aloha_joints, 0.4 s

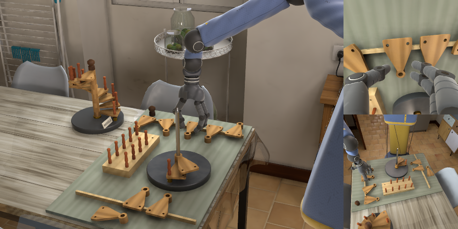R joints 104 38 -126 90 -57 20 -44, 818 -271 806, -8 18 -98, -99 -11 6, 52, tips 0 -38 177, 15 37 178, -15 36 178. Torso joints 651. Base. Camera -166 1087 1735, 55 -69 -46, -79 -61 -3
[1.816, 0.671, -2.197, 1.579, -1.000, 0.355, -0.761, 0.34, 0.000, -0.038, 0.177, 0.015, 0.037, 0.178, -0.015, 0.036, 0.178, 0.651, 0.000, 0.000, 0.000]

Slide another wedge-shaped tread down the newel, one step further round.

[1.795, 0.668, -2.197, 1.572, -0.988, 0.342, -0.764, 0.34, 0.000, -0.039, 0.177, 0.015, 0.037, 0.178, -0.015, 0.036, 0.178, 0.651, 0.000, 0.000, 0.000]
